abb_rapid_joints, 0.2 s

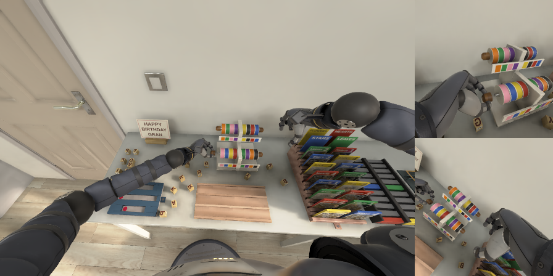R joints 40 86 -38 135 61 -69 52, 436 -326 1107, 0 0 -100, 100 -1 0, 37, tips 15 11 124, 15 82 125, 6 44 74, -10 40 66, -21 39 59. L joints 43 22 -75 85 22 -24 80, 544 -86 890, -2 -67 -74, -98 17 -13, 10, tips 15 -29 124, 15 -62 125, 6 -45 63, -10 -43 56, -22 -41 51. Torso joints 800. Base. Camera 126 -11 1507, 63 -8 -77, -13 -99 0
T_ROB_R: MoveAbsJ [39.7,86.0,-37.8,134.6,60.7,-68.9,51.9], vmax, fine, tool0;
T_ROB_R: g_MoveTo 36.8;
T_ROB_R: Set_thumb [14.5,10.8,123.9];
T_ROB_R: Set_index [15.0,81.7,125.1];
T_ROB_R: Set_middle [6.0,43.5,73.9];
T_ROB_R: Set_ring [-9.9,40.1,65.9];
T_ROB_R: Set_little [-21.4,38.7,59.2];
T_ROB_L: MoveAbsJ [42.6,22.0,-75.2,84.6,21.8,-24.5,79.8], vmax, fine, tool0;
T_ROB_L: g_MoveTo 9.6;
T_ROB_L: Set_thumb [14.9,-29.1,124.1];
T_ROB_L: Set_index [15.3,-62.5,124.9];
T_ROB_L: Set_middle [6.4,-44.9,62.7];
T_ROB_L: Set_ring [-9.8,-43.1,55.6];
T_ROB_L: Set_little [-21.7,-41.3,51.2];
Set_torso [800.0];
Set_base [0.0,0.0,0.0];

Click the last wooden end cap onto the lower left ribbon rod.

T_ROB_R: g_MoveTo 36.2;
T_ROB_R: Set_thumb [14.5,11.0,123.9];
T_ROB_R: Set_index [15.4,81.6,125.2];
T_ROB_R: Set_middle [5.8,43.7,73.7];
T_ROB_R: Set_ring [-10.0,40.2,65.5];
T_ROB_R: Set_little [-21.5,39.3,59.3];
T_ROB_L: MoveAbsJ [42.5,21.9,-75.1,84.3,21.9,-24.1,79.8], vmax, fine, tool0;
T_ROB_L: g_MoveTo 0.0;
T_ROB_L: Set_thumb [16.6,-39.6,121.4];
T_ROB_L: Set_index [17.3,-52.1,121.5];
T_ROB_L: Set_middle [6.4,-44.4,63.0];
T_ROB_L: Set_ring [-10.2,-42.6,55.7];
T_ROB_L: Set_little [-21.0,-40.4,51.9];
